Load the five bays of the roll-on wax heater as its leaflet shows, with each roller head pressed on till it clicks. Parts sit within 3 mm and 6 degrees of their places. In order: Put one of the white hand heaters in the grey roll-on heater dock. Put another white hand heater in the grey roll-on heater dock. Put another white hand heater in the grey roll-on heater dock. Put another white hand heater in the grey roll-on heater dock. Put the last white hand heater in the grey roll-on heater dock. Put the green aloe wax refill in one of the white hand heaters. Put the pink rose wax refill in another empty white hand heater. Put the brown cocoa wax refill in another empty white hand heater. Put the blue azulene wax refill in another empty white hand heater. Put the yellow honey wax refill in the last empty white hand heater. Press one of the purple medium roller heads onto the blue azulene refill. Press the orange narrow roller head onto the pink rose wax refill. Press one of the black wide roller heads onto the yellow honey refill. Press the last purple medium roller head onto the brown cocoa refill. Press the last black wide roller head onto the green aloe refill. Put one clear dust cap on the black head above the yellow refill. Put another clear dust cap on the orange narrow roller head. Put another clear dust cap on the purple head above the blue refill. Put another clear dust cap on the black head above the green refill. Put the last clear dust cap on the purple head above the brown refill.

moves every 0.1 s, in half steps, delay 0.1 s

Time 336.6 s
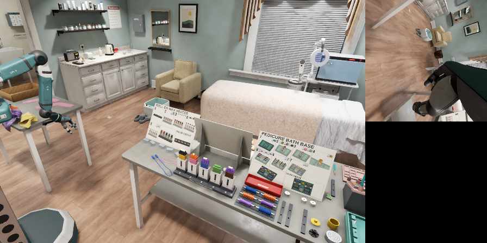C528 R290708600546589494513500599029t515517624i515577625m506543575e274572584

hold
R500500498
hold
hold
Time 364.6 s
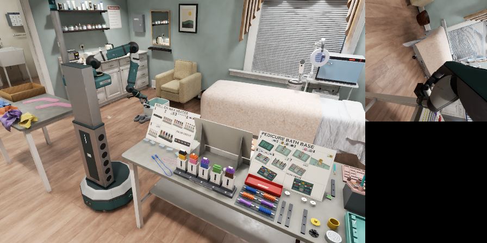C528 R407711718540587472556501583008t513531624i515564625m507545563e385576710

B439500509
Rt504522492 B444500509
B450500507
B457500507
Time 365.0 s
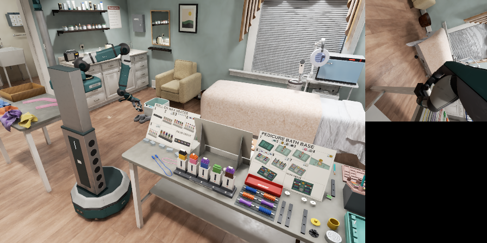C528 R394711699541587473554501584008t514531624i515564625m507545563e373576691

B463500505
B470500505
B477500503
B485500502
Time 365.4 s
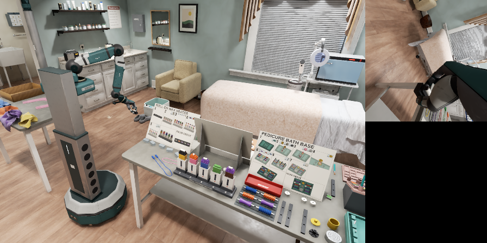C528 R386711687541587474553501585008t515531624i515564625m507545563e366576681

hold
B497500503
B494500508
B487500515
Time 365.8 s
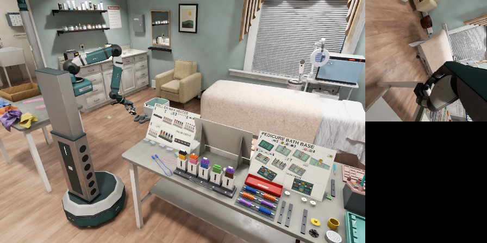C528 R385711686541587474552501585008t515531624i515564625m507545563e364576679

B480499522
R498498498 B474499530
B469499536
B463498542
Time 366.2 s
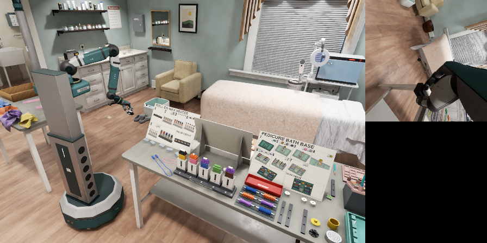C528 R377711684543587477546501589008t515531624i515564625m507545563e356576676

B457498549
B452497554
R498498498 B448497559
B444496565
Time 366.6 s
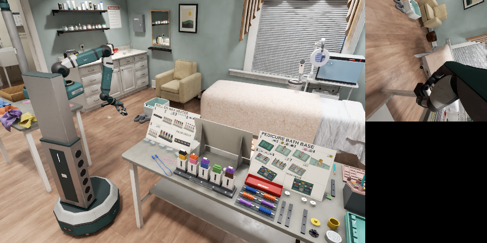C528 R361711681546587484532501595008t515531624i515564625m507545563e341576669

B440496568
B436496572
R500500500 B432495577
B430495581
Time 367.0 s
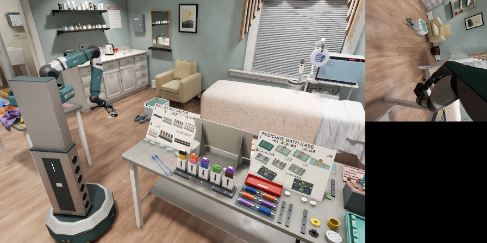C528 R340711671548587493512501599008t515531624i515564625m507545563e322576656

B428494582
B425494585
B425494586
B423494587
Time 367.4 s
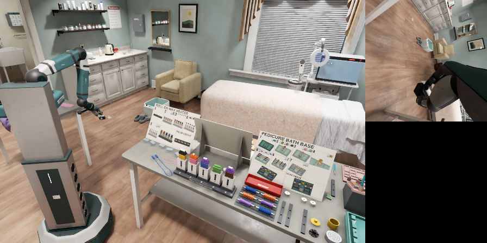C528 R318711655549587505488501599008t515531624i515564625m507545563e305576635

B424493587
B424493587
B425493585
B425494584
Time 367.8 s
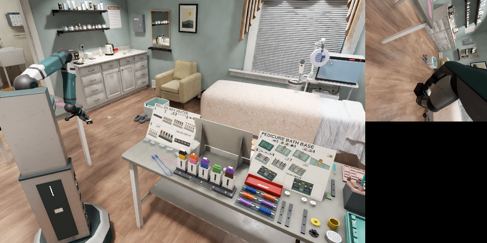C528 R300711633546587518463501593008t515531624i515564625m507545563e292576610

B427494582
B430494580
B432494578
B436495572
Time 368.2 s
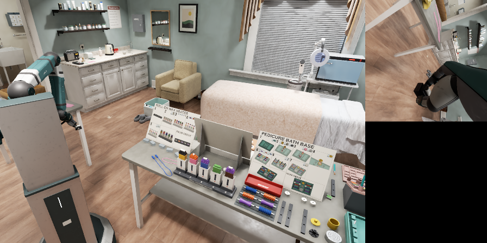C528 R289711608540587528441501581008t515531624i515564625m507545563e287576585

B438495568
B443496563
B447496558
B452497553
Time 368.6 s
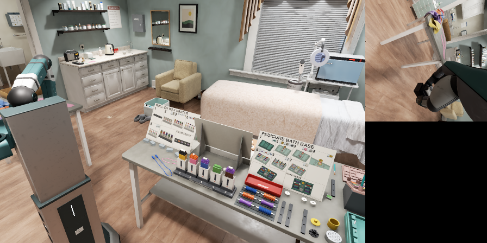C528 R285711586533587536426501568008t515531624i515564625m507545563e287576563

B457497547
B463498539
R500502502 B468498532
B474499525
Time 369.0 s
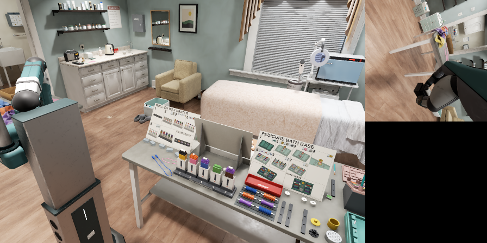C528 R284711570528587540417501556008t515531624i515564625m507545563e289576549

B480499518
B486499512
R498500502 B491499508
hold
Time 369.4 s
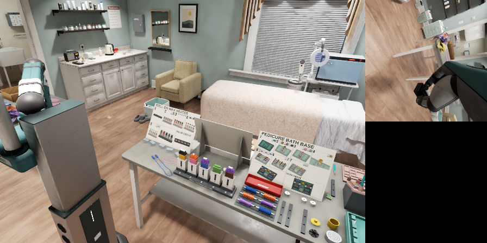C528 R286711564526587542414501552008t515531624i515564625m507545563e292576544

hold
hold
R500500500
hold
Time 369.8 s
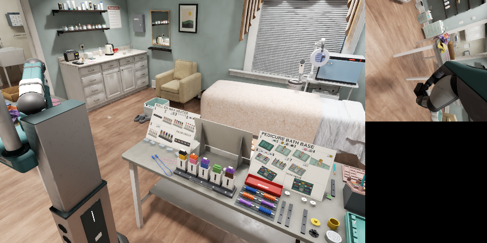C528 R286711564526587541414501552008t515531624i515564625m507545563e292576544

hold
hold
hold
hold
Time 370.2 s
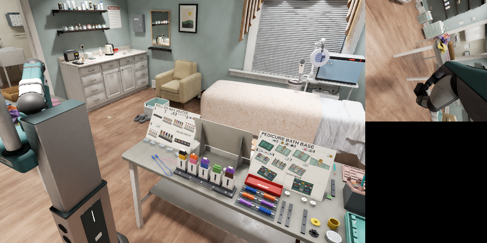C528 R286711564526587542414501552008t515531624i515564625m507545563e292576544

B500500500
B498500496
B494500489
B488500477
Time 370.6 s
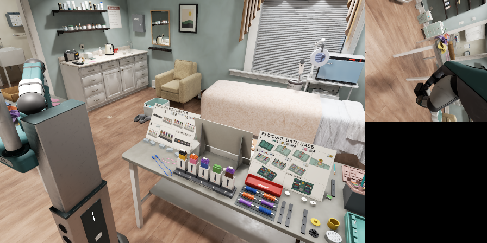C528 R287711564526587541415501552008t515531624i515564625m507545563e293576544

B482501465
B477501453
R502500500 B473502444
R502500500 B468502435
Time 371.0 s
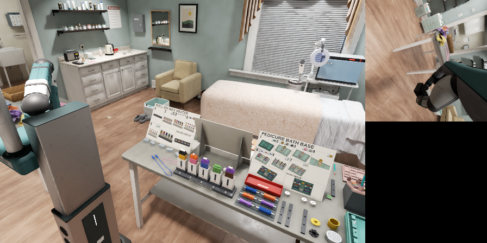C528 R306711564530587538420501561008t515531624i515564625m507545563e310576544

B464503427
R502498500 B460504420
B458504416
B455505414
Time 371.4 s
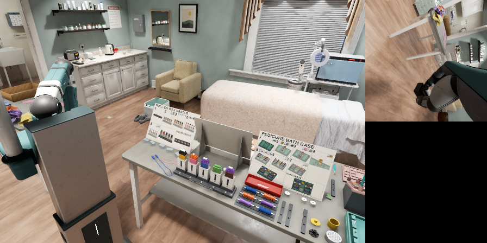C528 R341711562538587531435501576008t515531624i515564625m507545563e341576541

B453505412
R502500500 B452505412
B452505413
B452505413
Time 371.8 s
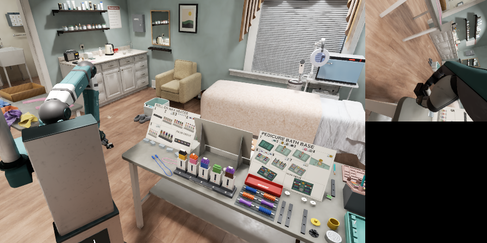C528 R382711548544587521456501590008t515531624i515564625m507545563e377576528

B454505417
B455505421
B458505427
B461504433
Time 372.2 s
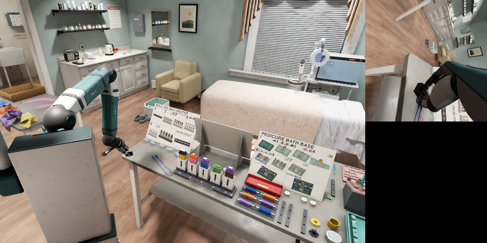C528 R417711526548587510478501598008t515531624i515564625m507545563e407576508

B465504441
R498500500500500500500 B469503448
B474503456
R498500500 B478502465
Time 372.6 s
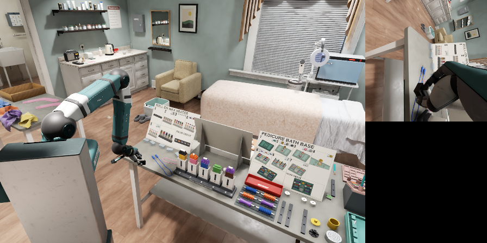C528 R437711506549587502494501600008t515531624i515564625m507545563e424576490

B483502473
B489502482
B495502490
R498500502
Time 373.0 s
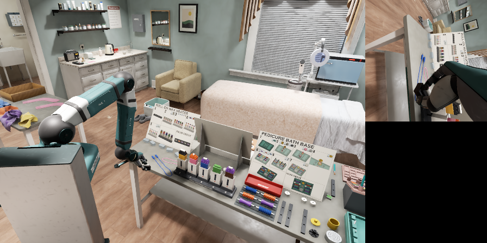C528 R443711498549587500500501600008t515531624i515564625m507545563e429576482

hold
hold
hold
R500484500t504523492 B500500500
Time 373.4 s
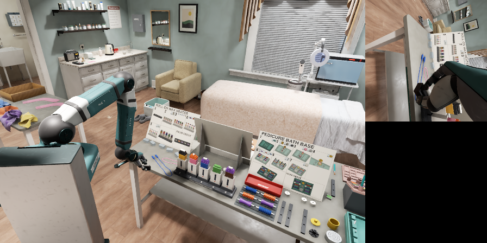C528 R443711498549587499500501600008t515531624i515564625m507545563e429576482

R502466502
R518440507500504500500
R537424512500508500500
R565430521500512500500
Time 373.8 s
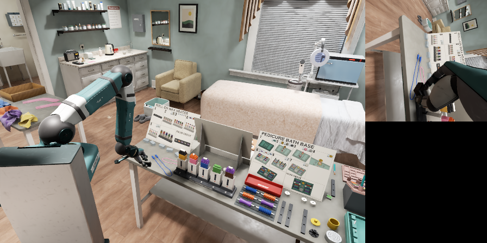C528 R446700499549587499502500600008t516531624i515564625m507545563e428564478

R588450525500516500500
R604470524500518500500
R607482519500518500500
R608488515500518502500
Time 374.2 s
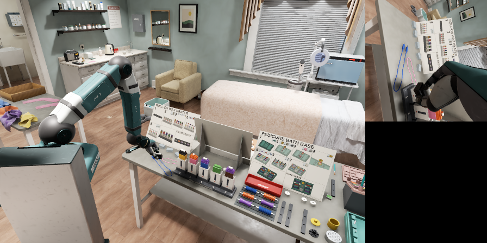C528 R466693504548588493514500599008t516531624i515564625m507545563e433557470

R610490511500518502500
R611490504500516500500
R612490500500516500500
R611490496502516500500
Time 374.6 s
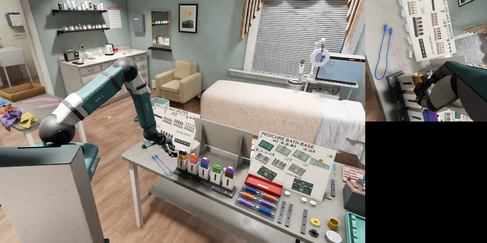C528 R489691506545588487526501597008t516531624i515564625m507545563e439559464

R608490491502516500500
R609490486502516500500t501522492
R611490482500516500500
R608490477500516500500
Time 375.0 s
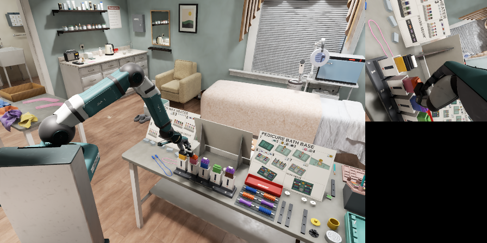C528 R511689504543589483537500593008t516531624i515564625m507545563e447564460

R607490475500516500500
R605494471502516500500
R602498467502514500500
R597512464500514500500
